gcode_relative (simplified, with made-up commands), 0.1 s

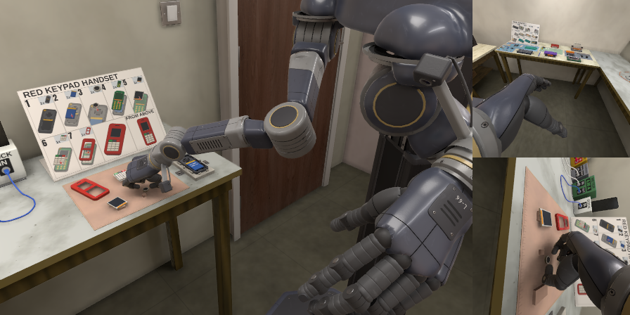R 567 -193 828, 1 -49 -87, 100 -1 2, 15, tips 17 26 106, 18 68 108, 6 44 74, -10 40 66, -21 39 59. L 250 421 1136, 61 -33 -72, -52 -85 -5, 96, tips 15 12 123, 21 -106 124, 4 -106 125, -13 -107 122, -28 -104 102. Base. Camera 366 669 1401, -7 -87 -49, -100 9 -1

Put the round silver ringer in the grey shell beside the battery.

T1 G91 G1 X-0.7 Y0.5 Z-1.9 A0.0 B0.0 C0.0 S14.7
